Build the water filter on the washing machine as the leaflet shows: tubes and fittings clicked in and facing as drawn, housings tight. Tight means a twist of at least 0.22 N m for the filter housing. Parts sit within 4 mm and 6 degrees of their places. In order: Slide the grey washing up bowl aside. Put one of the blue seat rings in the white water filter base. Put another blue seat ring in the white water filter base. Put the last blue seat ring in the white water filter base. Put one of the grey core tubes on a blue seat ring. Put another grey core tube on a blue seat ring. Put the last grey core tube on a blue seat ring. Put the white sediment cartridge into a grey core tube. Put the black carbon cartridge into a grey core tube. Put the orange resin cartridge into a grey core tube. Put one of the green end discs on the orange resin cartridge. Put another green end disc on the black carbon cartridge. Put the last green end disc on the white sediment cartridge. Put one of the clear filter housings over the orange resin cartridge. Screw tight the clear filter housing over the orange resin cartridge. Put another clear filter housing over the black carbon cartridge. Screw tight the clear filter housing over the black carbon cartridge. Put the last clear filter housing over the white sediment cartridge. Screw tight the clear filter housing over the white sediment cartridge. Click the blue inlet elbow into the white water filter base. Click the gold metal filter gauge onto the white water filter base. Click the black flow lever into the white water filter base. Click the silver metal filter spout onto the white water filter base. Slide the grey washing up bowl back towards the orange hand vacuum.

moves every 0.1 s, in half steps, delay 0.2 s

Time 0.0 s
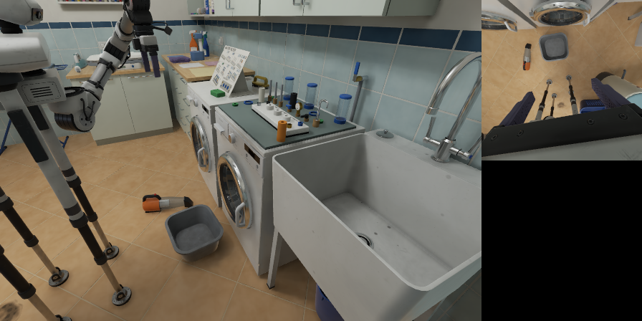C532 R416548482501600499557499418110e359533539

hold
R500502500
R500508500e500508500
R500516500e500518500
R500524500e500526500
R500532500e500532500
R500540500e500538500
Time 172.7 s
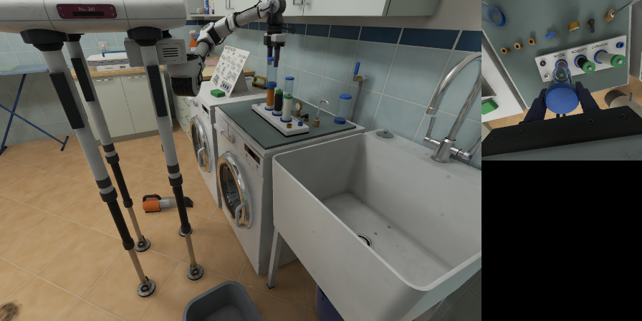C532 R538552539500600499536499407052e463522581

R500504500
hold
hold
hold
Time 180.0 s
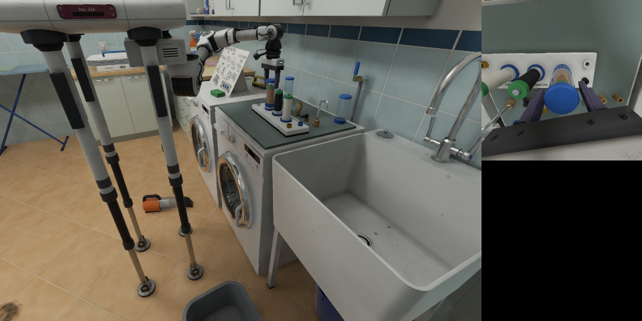C532 R538575538501600499429502570064e459527585

R502500501500384500500e504504501
R500500500500384500500e504504501
R500500500500384500500e501496498
R499500502500384500500e502502501
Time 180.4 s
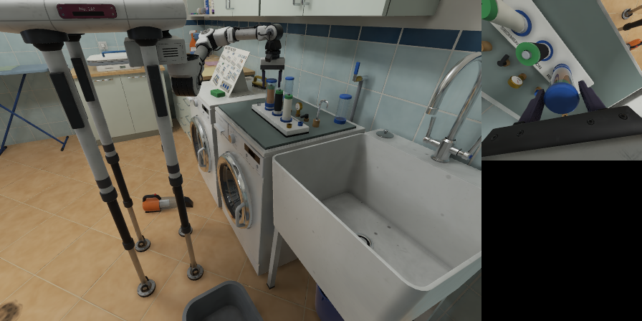C532 R538575539502600500401502489064e460528585

R499500502500382500500
R500500500500382500500e503498499
R498500499502384501500e503496497
R500500500500384500500e504504500
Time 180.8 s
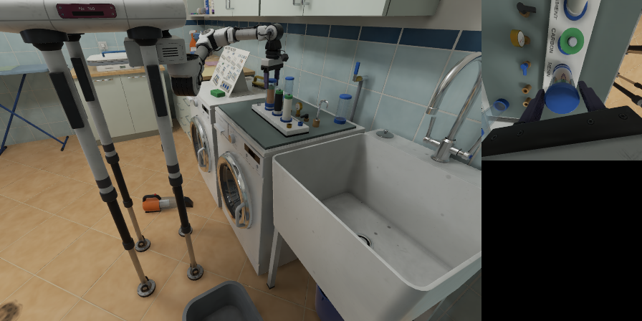C532 R538576539501600501446501416064e460527585

R500500500500382500500e504504501
R500500500500384500500e504504501
R500500500500384500500e501496498
R500500500501382498500e499496497
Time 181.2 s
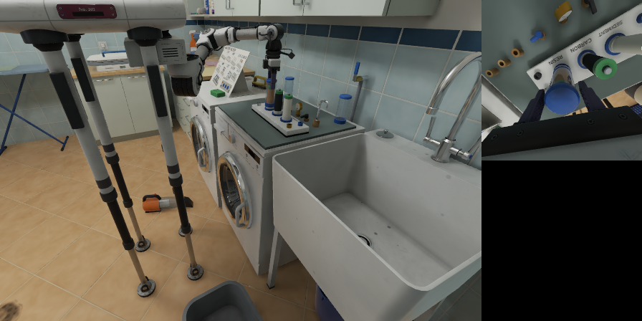C532 R538575539500600501530501405064e461528585

R500500500501382498500e502504501
R500500500500384500500e500500500
R500500500500384500500e504506501
R500500500500384500500
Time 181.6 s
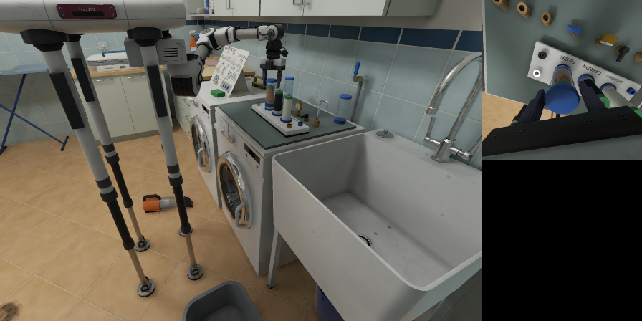C532 R538576539499600501593501463064e461527584

R501500498500386500500
R498500499500422500500
R500500500500470500500
R500500500
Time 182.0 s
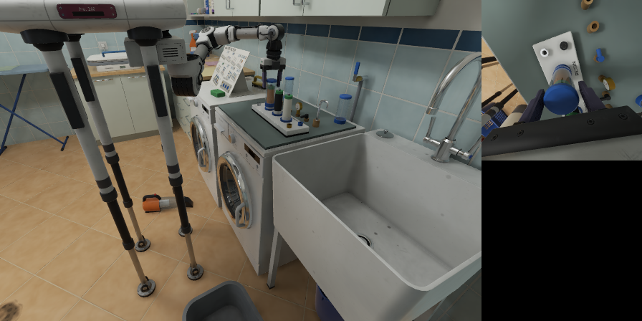C532 R538575539499600500590501544064e459524583

hold
hold
hold
R500500500500500500460
R500500500500500500460
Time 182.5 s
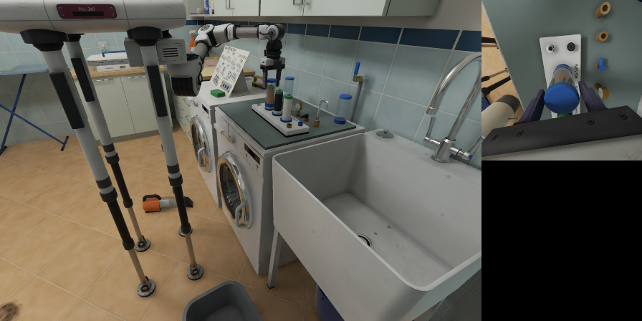C532 R538575539499600499587501549064e459523583

R500500500500500500460
R500500500500500500460
R500500500500500500490
R500500500500500500490
R500500500500508500490
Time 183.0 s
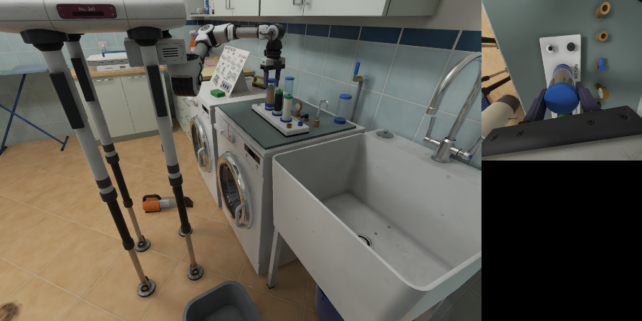C532 R538575539499600499587501549053e459523583

R500500500498528499500
R500500500498554499500
R500500500498582499500e510534512
R500500500498600499500
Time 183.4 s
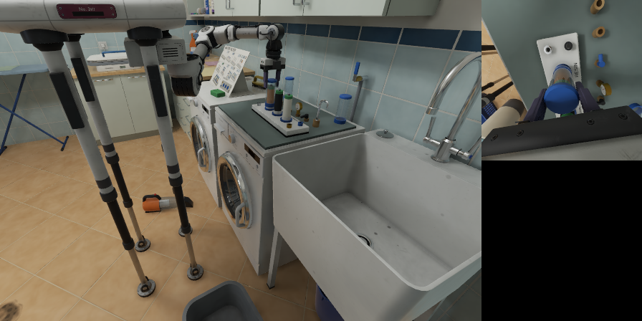C532 R538576539499600499596501529053e460527584

R500500500498606499500
R500500500496608499500e513544511
R500500500496606500500e503512503
R500500500496606500500e501508503
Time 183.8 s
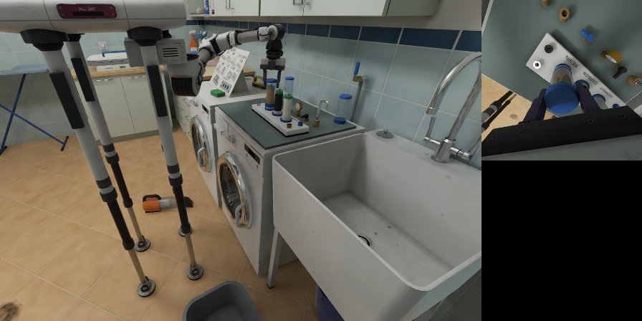C532 R538576539499600500589501454053e464536587

R500500500496608499500e499506502
R500500500496608499500e499506502
R500500500496606499500e497502501
R501500498494606500500e497502501
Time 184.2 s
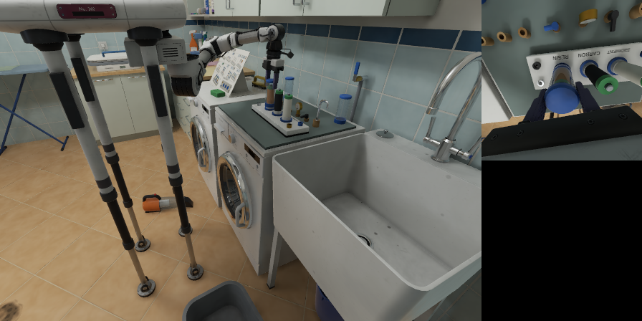C532 R538576539498600501528501404053e464536587

R501500498493608502500e497500501
R501502498493608502500e499504502
R501502498493606502500e497502501
R498502499492606504500e499506502
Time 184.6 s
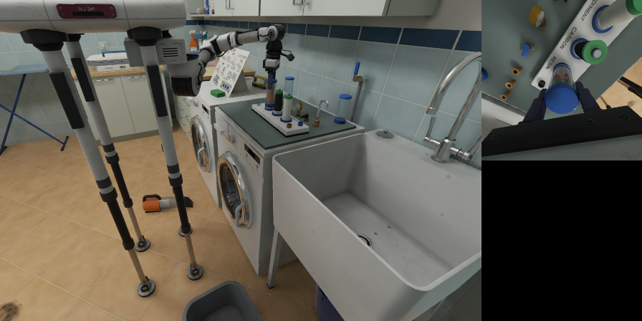C532 R538576539499600502449501414053e464535587

R498502499492608505500e505518504
R498502499493608506500e504508501
R498502499495608507500e506506500
R498502499497606508500e505496498
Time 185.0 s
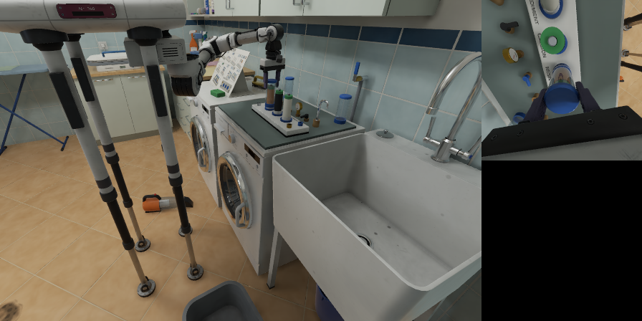C532 R538576539501600501403501477053e463536587

R498502499497606508500e507500498
R498502499500608506500e506492496
R498502499500608506500e510500497
R497502501500606504500e508496496
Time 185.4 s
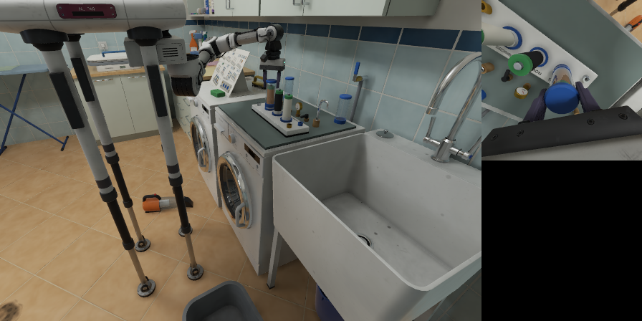C532 R538576539501600499416501555053e463536587

R499502502501608503500e507500498
R499502502501608503500e504490495
R500502500501608503500e505498498
R500502500502590501500
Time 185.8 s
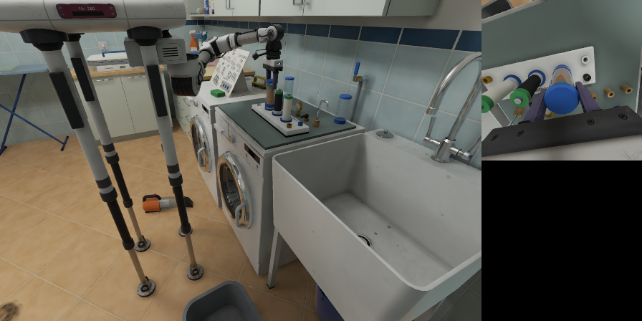C532 R538576539500600499482501598053e463536587

R500502500502548501500
R500500500502514501500
hold
hold
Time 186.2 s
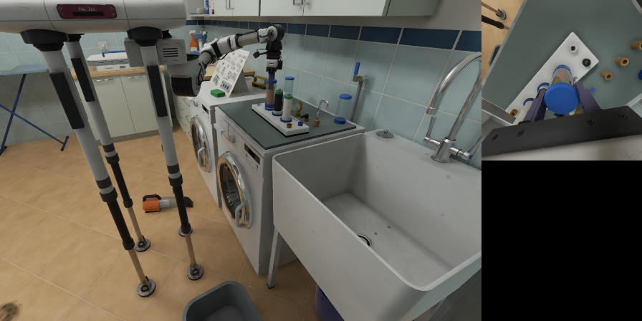C532 R538576539499600499523501597053e465539588

R500500500500500500511
hold
hold
hold
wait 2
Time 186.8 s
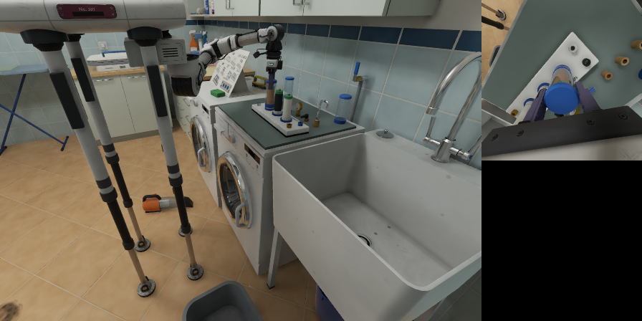C532 R538576539499600499523501597064e465539588

R500500500502492501500
R500500500502468501500e494484498
R500500500500440500500e489474496
R499500502500412500500e484462492
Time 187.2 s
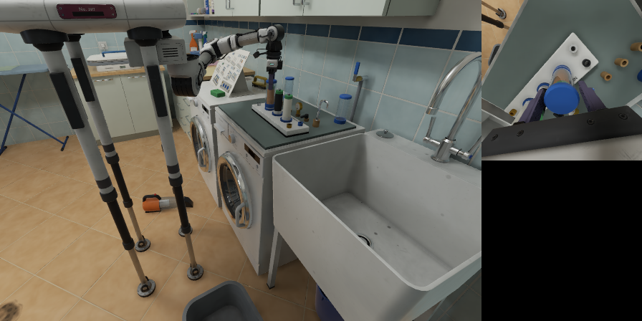C532 R538576538499600500513500599064e464538587

R500500500502392501500
R500500500502386501500e486454486
R500500500502384501500e492476493
R500500500502384501500
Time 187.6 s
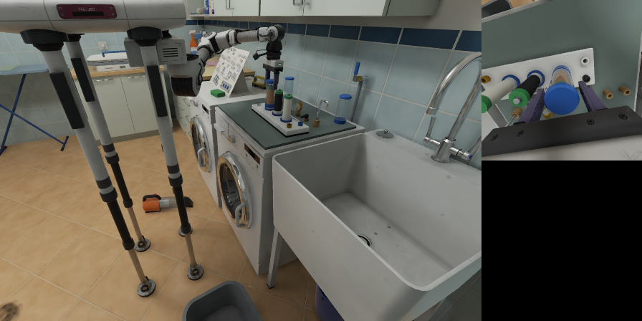C532 R538577539498600500442499581064e461529585

R500500500502384501500e498498499
R500500500502384501500e498498499
R500500500502384501500e501506503
R500500500502384501500e501506503
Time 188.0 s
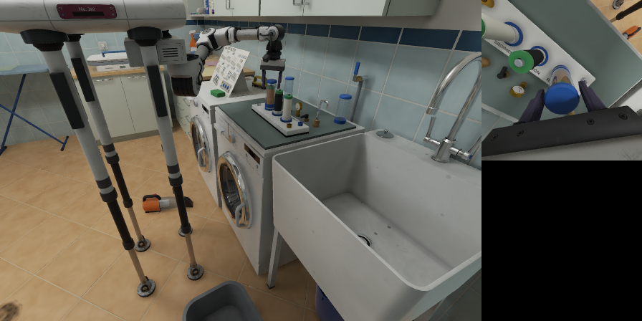C532 R538577539498600499400498507064e461527585

R500500500502384501500e500500500
R500500500502384501500e502504501
R500500500502384501500e498498499
R500500500502384501500e500502500
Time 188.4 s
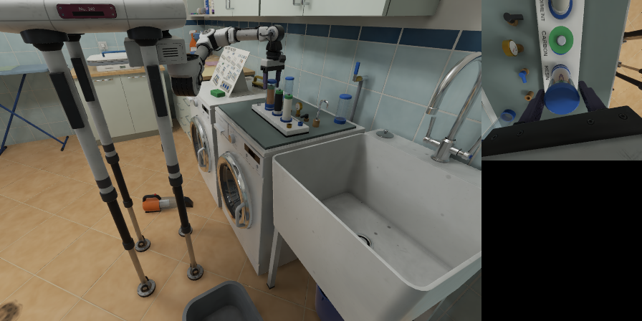C532 R538576539499600499431498428064e461528585

R500500500502384501500e500500500
R500500500502386501500e500500500
R500500500502384501500e501506503
R500500500502384501500e500500500
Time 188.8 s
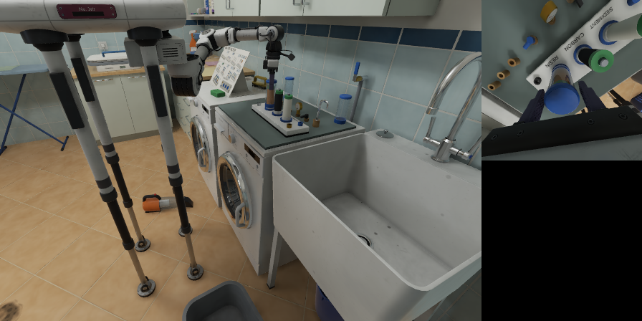C532 R538577539499600499511499401064e460528585

R500500500502384501500e502504501
R500500500502384501500
R500500500502384501500e500498500
R500500500502384501500e500498500
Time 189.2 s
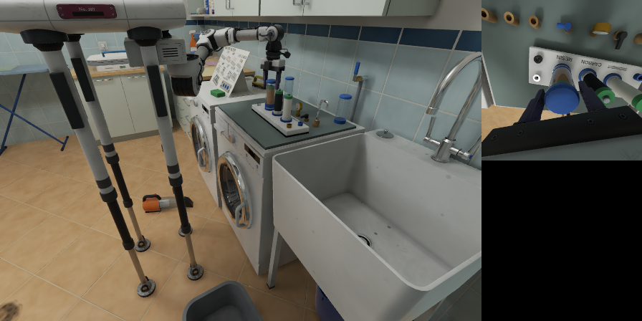C532 R538577539499600499583500445064e460528585

R500500500500384500500e502504501
R500500500502384501500
R500500500502402501500
R500500500500448500500
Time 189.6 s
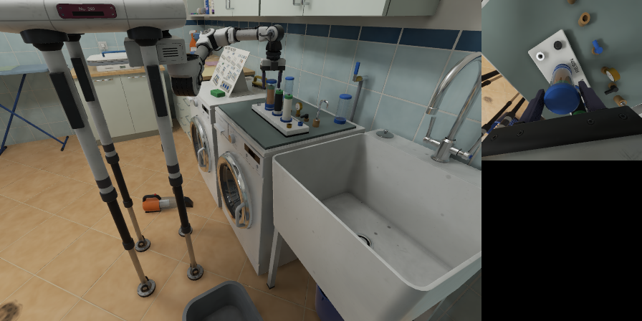C532 R538577539499600499596501529064e460527584

R499500502500486500500
hold
hold
R501500498501500498460
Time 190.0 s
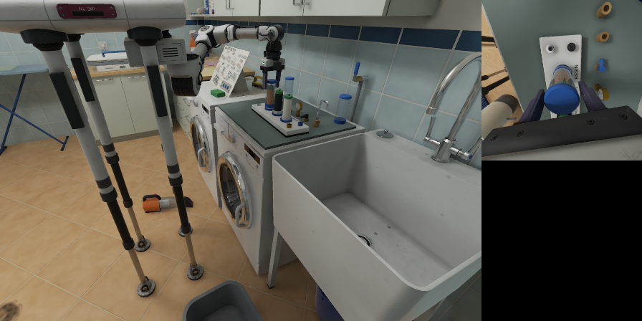C532 R538577539499600500586501550064e459524583

R501500498501500498460
R500500500500500500460
hold
R500500500500500500460
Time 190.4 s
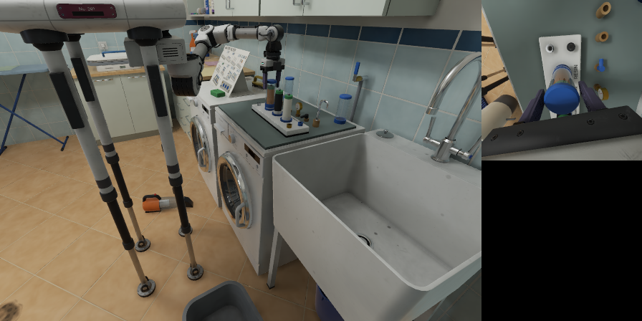C532 R538577539500600500586500550053e459524583

R500500500500500500490
R500500500500508500490
R500500500500530500490
R500500500500556500500
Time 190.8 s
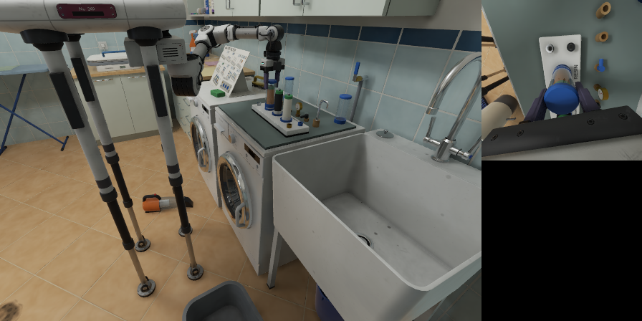C532 R538577539500600500587500548052e459524584

R500500500498582499500e510536512
R500500500497600501500
R500500500497606501500e515542512
R500500500497606501500
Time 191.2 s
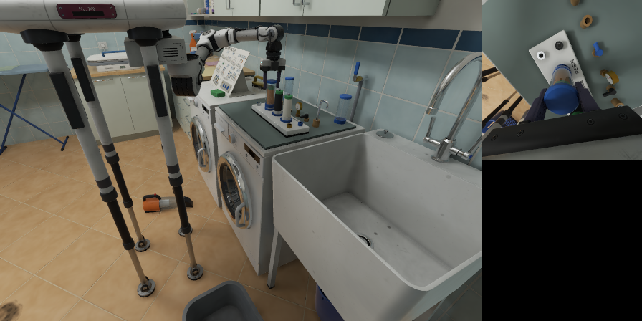C532 R538577539500600500600500493052e462532586

R500500500498606499500e507522505
R500500500498608499500e502506501
R500500500497608501500e498496499
R500500500497608501500e500500500
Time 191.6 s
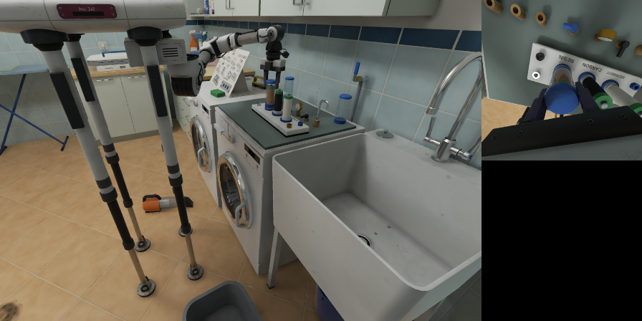C532 R538577539499600500564500423052e464537587

R500500500496606500500e501510503
R500500500496606500500e499504502
R500500500496608500500e499504502
R500500500495608502500e498496499
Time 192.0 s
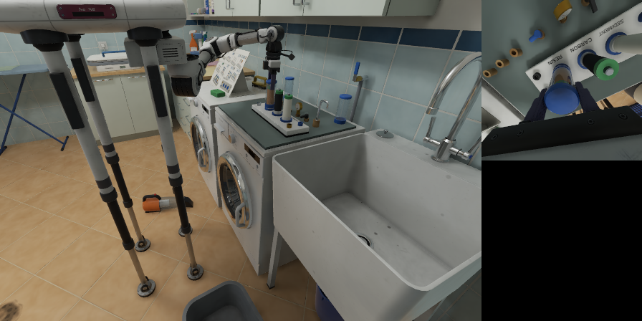C532 R538577539500600501488501401052e464537587

R500500500495608502500e500502500
R498500499494608504500e500500500
R498500499496608505500e506510502
R498500499496606505500e504502500
